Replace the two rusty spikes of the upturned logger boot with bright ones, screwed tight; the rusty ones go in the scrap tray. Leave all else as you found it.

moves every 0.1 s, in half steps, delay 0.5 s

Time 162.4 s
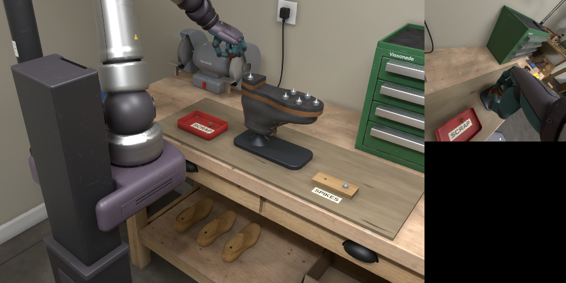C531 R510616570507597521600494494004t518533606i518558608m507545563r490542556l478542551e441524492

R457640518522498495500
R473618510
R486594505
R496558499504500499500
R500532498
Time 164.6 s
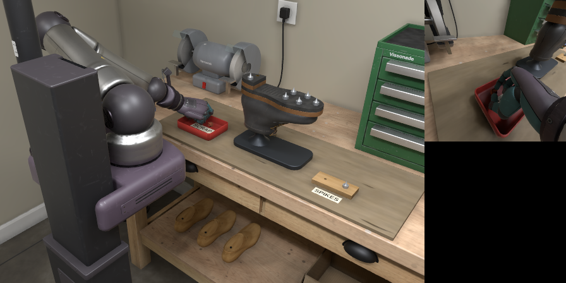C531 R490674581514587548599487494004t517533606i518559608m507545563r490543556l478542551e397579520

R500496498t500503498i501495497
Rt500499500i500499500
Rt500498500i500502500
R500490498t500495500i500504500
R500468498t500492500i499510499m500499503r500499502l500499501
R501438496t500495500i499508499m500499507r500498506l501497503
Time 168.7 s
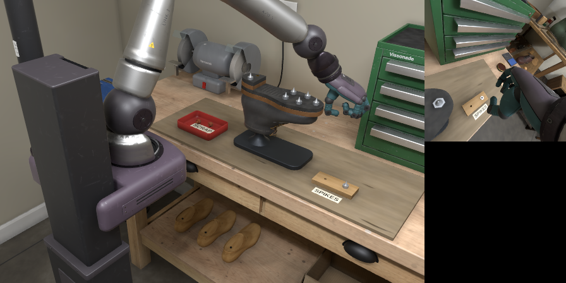C531 R588630491501600508600499491015t517526606i517568607m506544574r490540566l479539559e489526481

R511592490498470500500
R503562495
R499538498500492498500
R498522500
hold
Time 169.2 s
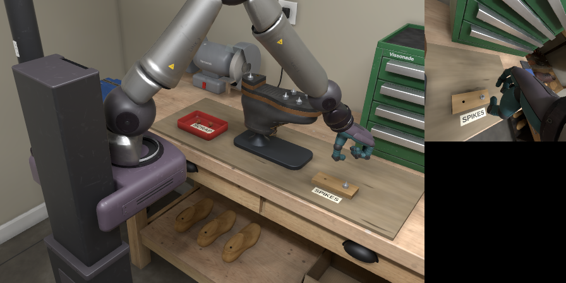C531 R594657486499600500596500527015t517526606i517568607m506544574r490540566l479539559e513538459

R498504500500498500500
hold
hold
hold
hold
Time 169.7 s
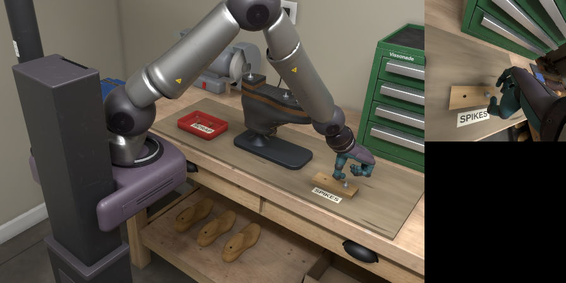C531 R594666485500600500594500534015t517526606i517568607m506544574r490540566l479539559e520544453

hold
R496498501
R494498501
hold
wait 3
R498508500
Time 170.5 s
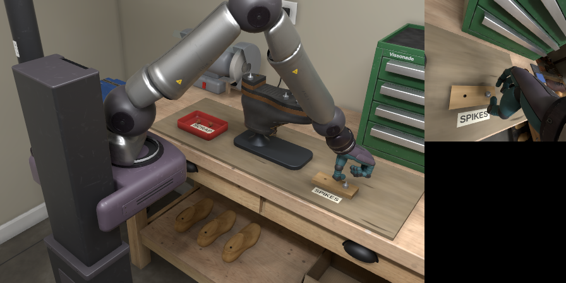C531 R594666485500600500594500535015t517526606i517568607m506544574r490540566l479539559e520545453

R496520499
R496532499
R496536499
R498534500
R498528500
R498518500
hold
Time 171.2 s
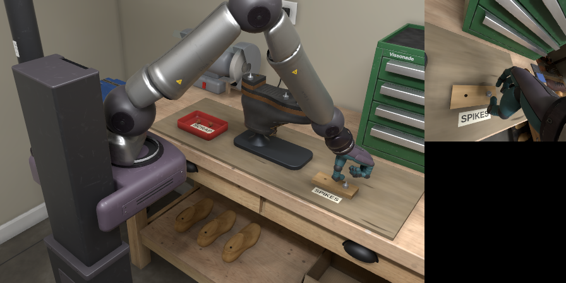C531 R594668485499600500594500535015t517526606i517568607m506544574r490540566l479539559e521546453

hold
hold
hold
Rt501505500i501495500
R497500497
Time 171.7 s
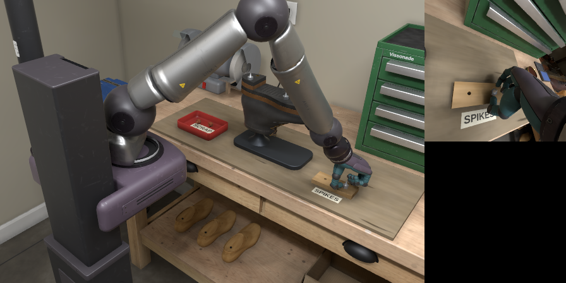C531 R594674485499600500594500535015t517526606i517568607m506544574r490540566l479539559e524550453

Ri500495500
Rt500502500i500495500
R498498500i500495500
Rt500502500i501495500
Rt500503500i500498500
Rt500500499i500499499
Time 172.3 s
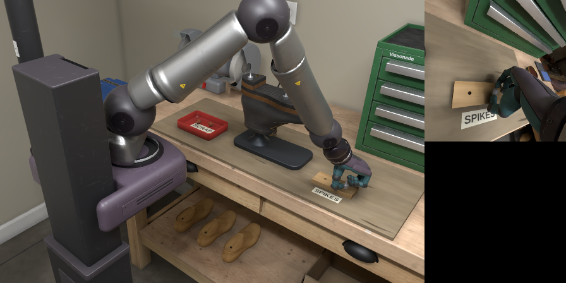C531 R594675485500600500594500535008t518530607i518563608m506544574r490540566l479539559e524550452

R498494500t500503498i500496498m500500499r500501498l500501499
R498490500t501506496i502493496m500500497r500500497l501500497
R498484500t501507497l501500497
R496478499t501507497i502492496m500500497r500500497l501500497
R496472499m500500497r500500497l500500497
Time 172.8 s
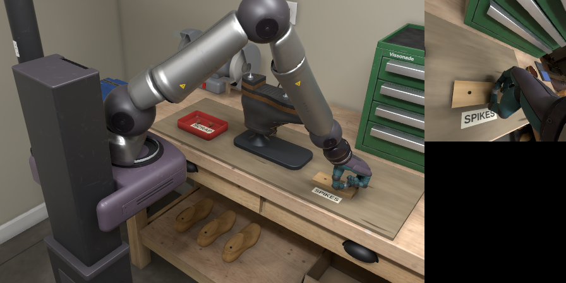C531 R594674485500600500594500535005t518532607i518559608m506544574r490540566l479539559e524550452

R496470499m500500497
R498472500m500500497r499500497l500500498
R498478500
Ri500491496m500500497r500501497l500501498
hold
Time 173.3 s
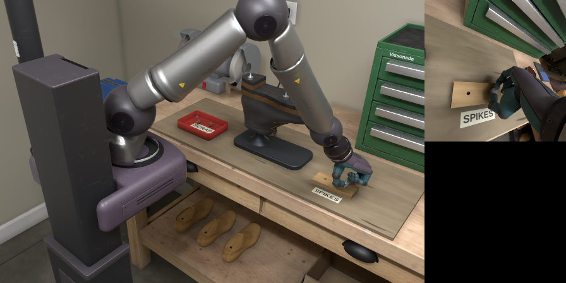C531 R594671485500600500594500535003t518533606i520559608m506544569r491540561l479539555e522548452

R498496500m500500497r500501498
hold
Ri502491495m500501498r499501499l500501499
hold
R498492500
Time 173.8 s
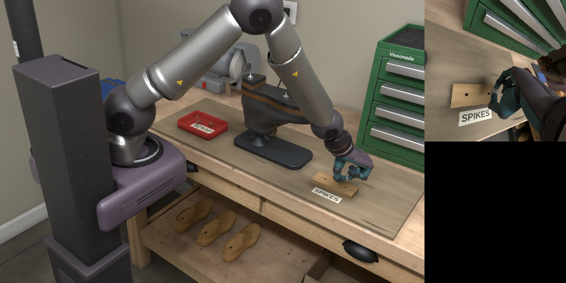C531 R594668485500600500594500535003t518533606i518559608m506544565r490541558l479540552e521545453

R498468500r500502499l500501499
R495436503
R489396510500502500500
R482366516500504500500
R475346525498506500500
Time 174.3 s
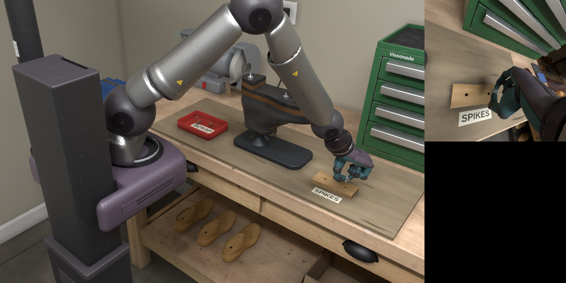C531 R594668485500600500594500535004t518533606i519559608m506545563r490541557l478541551e520545453

R470338532498506500500
R463338543500506500500
R455342551500506500500
R441358566500508500500
R427376583500508500500
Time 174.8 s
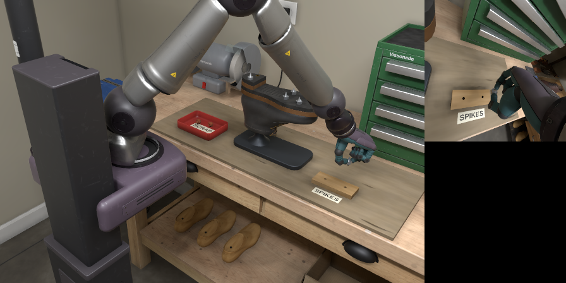C531 R592649487500600500594500534004t518533606i519559608m506545563r490543556l478542551e509534456

R410406602500508500500
R401432614500508500500
R394460623500508500500
R392478626500508502500
R389490628500508502500
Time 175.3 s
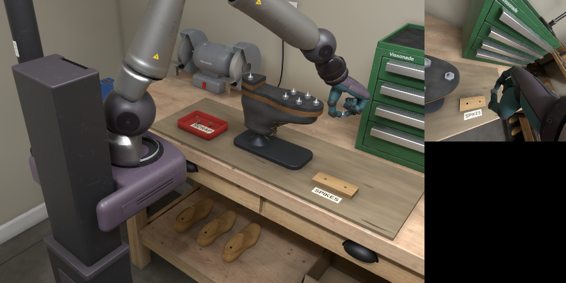C531 R583620498500600500596500529004t518533606i519559608m506545563r490543556l478542551e486522465

R389492630500508500500
R387492629
R389490630502506499500
R393488622502506500500
R401492612502508500500
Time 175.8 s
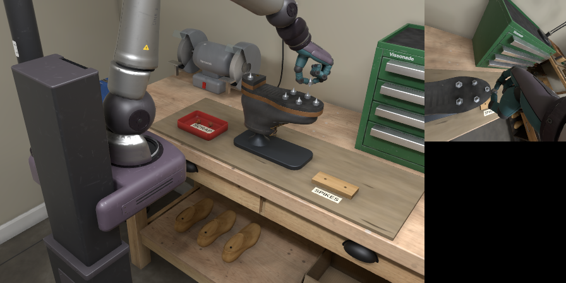C531 R563611522500600500597500524004t518533606i519559608m506545563r490543556l478542551e471518471

R424502585
R449514558
R472518530
R486516515
R492510506
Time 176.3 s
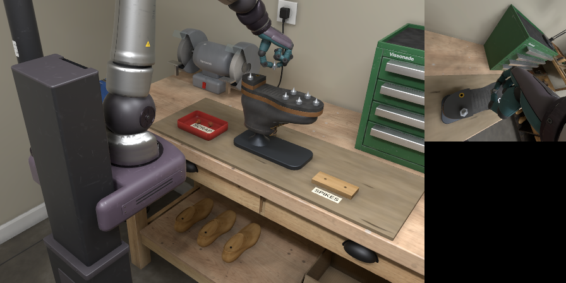C531 R542610547500600500598500520004t518533606i519559608m506545563r490543556l478542551e466518477

R496506501
hold
hold
hold
hold
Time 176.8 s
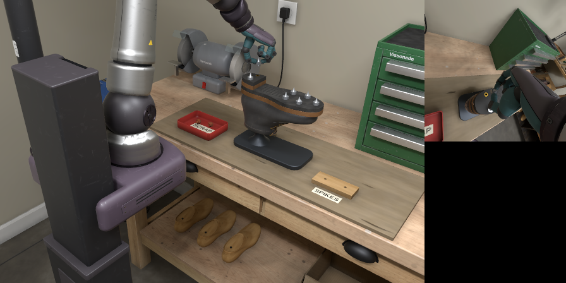C531 R535612555500600500598500518004t518533606i519559608m506545563r490543556l478542551e466519481

hold
hold
R503498495
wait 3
Rt500506497i502491494
hold
hold
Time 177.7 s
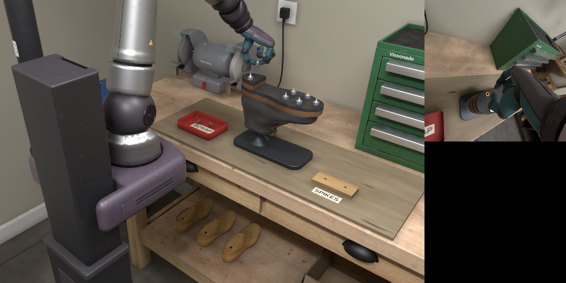C531 R535613555500600500598500518004t518533606i519559608m506545563r490543556l478542551e466520481

R501512496
R501524496
R501532496
R499530496
R499524496500498500500
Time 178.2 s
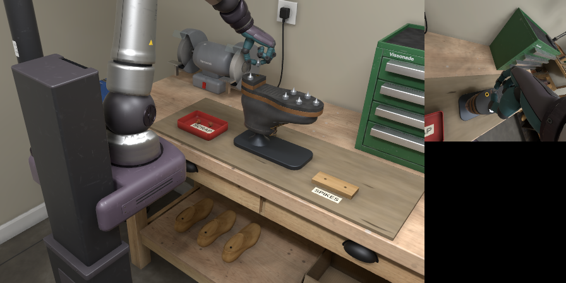C531 R536613555500600500598500518004t518533606i520559608m506545563r490543556l478542551e466520481

R499516496500496500500
R501512496500490500500
R500508498500484500500
R500506498500480500500
R500504498500478500500
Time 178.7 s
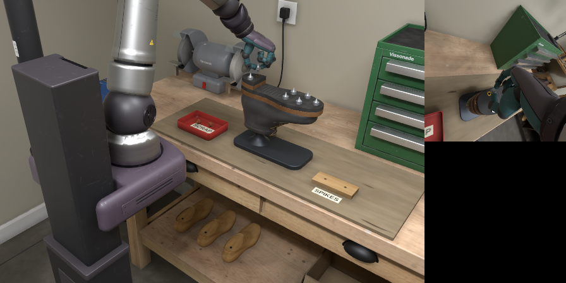C531 R536618555500600500598500518004t518533606i520559608m506545563r490543556l478542551e467520484

R500504498500476500500
R501504496500478500500
R500502498502484499500
hold
R500500498500496500500
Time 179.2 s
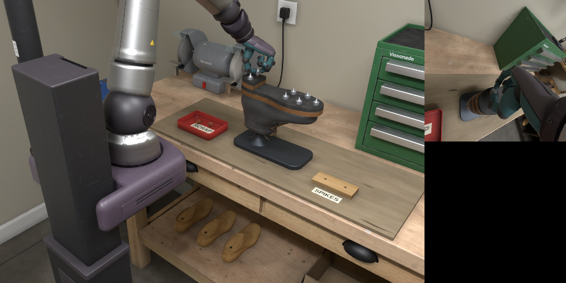C531 R536620555500600500596500527004t518533606i520559608m506545563r490543556l478542551e467520483

R500500498500498500500
hold
hold
R499500496500528500500
R497500495500554500500i501490494e497508530
